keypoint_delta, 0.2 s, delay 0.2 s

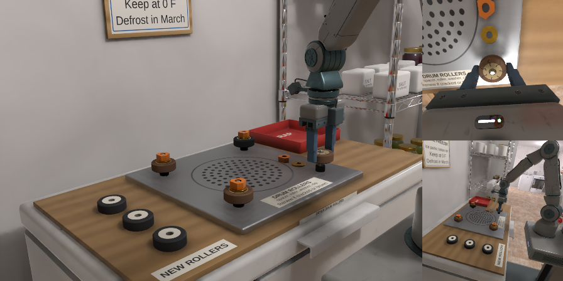R 244 312 954, 0 100 1, 75 0 66, 57. Camera 381, -1 27 96, 100 4 0

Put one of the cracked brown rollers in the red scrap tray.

R502447530507501507492501494
